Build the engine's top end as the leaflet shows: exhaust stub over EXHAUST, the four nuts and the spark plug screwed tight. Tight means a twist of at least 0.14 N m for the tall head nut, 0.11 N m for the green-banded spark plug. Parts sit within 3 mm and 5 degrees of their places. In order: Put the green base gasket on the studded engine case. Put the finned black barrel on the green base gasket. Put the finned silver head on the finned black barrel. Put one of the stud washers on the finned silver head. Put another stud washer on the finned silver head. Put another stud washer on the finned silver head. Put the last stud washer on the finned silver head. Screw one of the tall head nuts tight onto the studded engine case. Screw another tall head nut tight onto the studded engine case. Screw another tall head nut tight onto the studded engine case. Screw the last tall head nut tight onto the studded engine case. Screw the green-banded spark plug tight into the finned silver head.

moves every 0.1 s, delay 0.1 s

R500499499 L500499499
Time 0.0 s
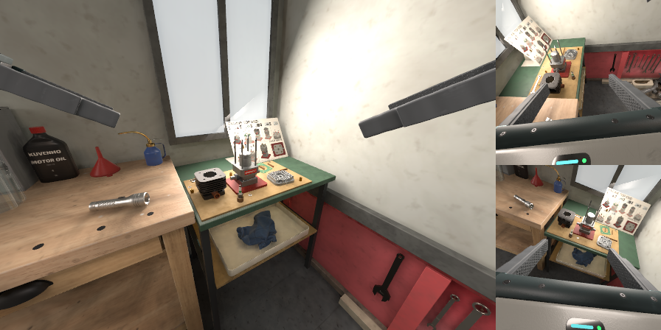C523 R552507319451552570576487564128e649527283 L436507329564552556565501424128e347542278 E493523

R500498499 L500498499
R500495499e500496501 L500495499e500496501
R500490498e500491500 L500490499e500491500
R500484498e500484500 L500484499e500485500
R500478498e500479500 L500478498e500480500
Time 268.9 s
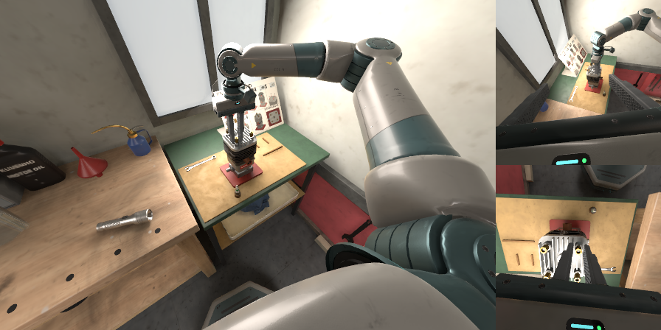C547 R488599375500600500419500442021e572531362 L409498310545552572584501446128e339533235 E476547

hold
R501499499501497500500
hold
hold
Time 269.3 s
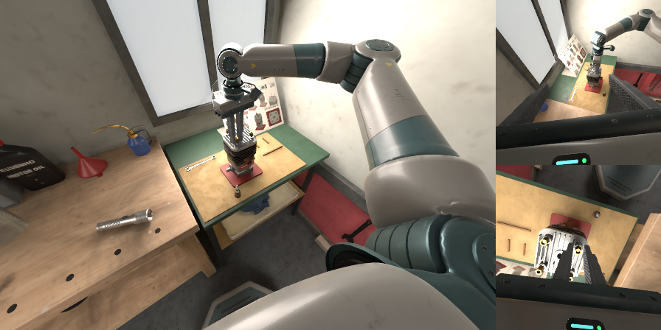C547 R488599375500600500424500434021e572531362 L409498310545552572584501446128e339533235 E476547

R500499499500500500500
R501499500500500500485
hold
R501500500500512500500
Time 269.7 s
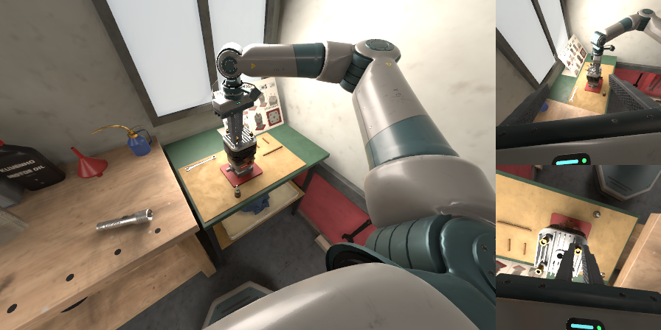C547 R488599375500600500424500434012e572531362 L409498310545552572584501446128e339533235 E476547

R500500499500534500500
R500500499500554500500e499494499
R500500499500565500500
R501500499500569501500
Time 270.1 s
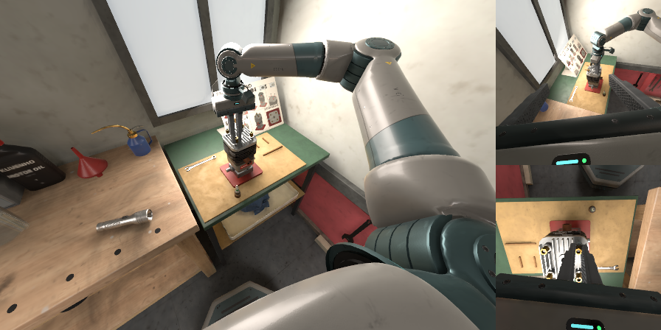C547 R487599375500600500403500477012e571530362 L409498310545552572584501446128e339533235 E476547

R501500499500571501500
R501500500500571501500e499494499
R501500500500571500500
R501500500500571500500
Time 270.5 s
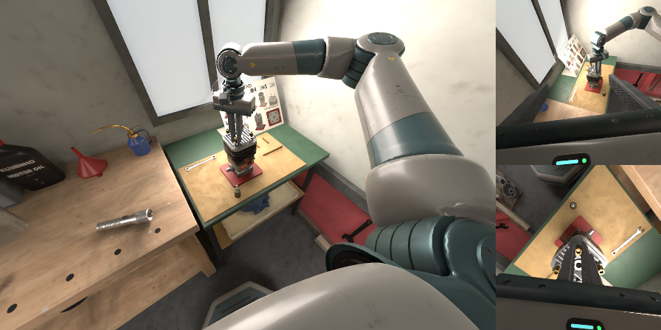C547 R488599375500600500415500553012e572528361 L409498310545552572584501446128e339533235 E476547

R501500499500572500500e497490498
R501500499500572500500
R501500499500572500500
R501500500500571500500
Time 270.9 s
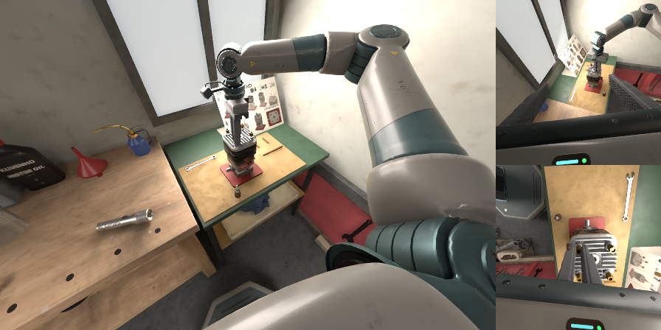C547 R488599375500600500480500598012e571524361 L409498310545552572584501446128e339533235 E476547

R501500500500571500500e496490498
R501500500500571500500
R501500499500572500500
R501500499500572500500
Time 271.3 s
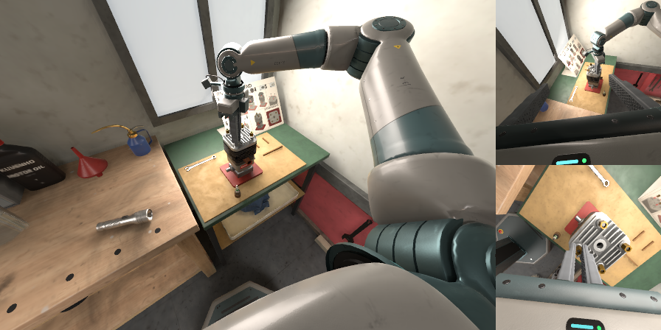C547 R488599375500600500557500582012e571521360 L409498310545552572584501446128e339532235 E476547

R501500499500571500500e494489498
R501500499500571500500
R501500499500571500500
R501500499500571500500
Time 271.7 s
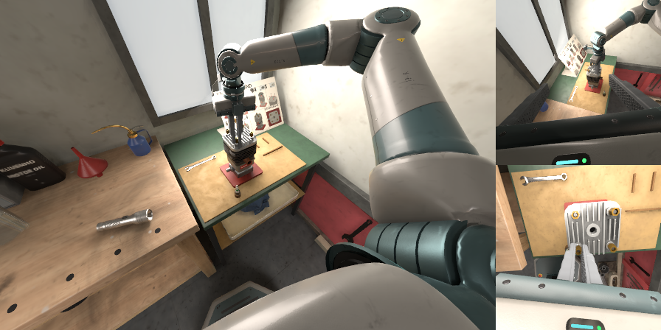C547 R488599375500600500599500516012e570517359 L409498310545552572584501446128e339533235 E476547

R501500500500572500500e493487497
R501500500500572500500
R501500499499572500500
R501500499499571500500e492486496
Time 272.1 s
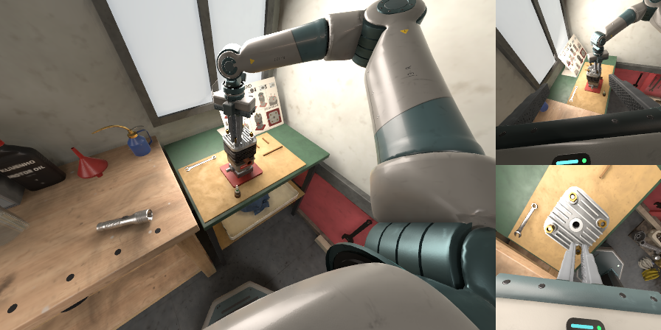C547 R488599375500600500580500440012e569513357 L409498310545552572584501446128e339533235 E476547

R501500499499571500500
R501500499499559500500
R501500499500538500500
R501500499500519500514
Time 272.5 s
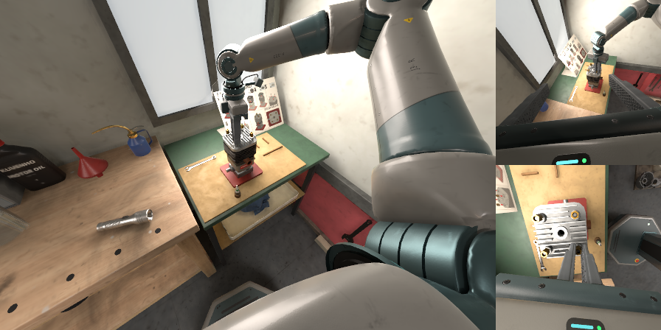C547 R488599375500600500524500403012e568509356 L409498310545552572584501446128e339533235 E476547

R501500499500507500509
R501499500500490500500
R501498500500466500500
R501498499500446500500
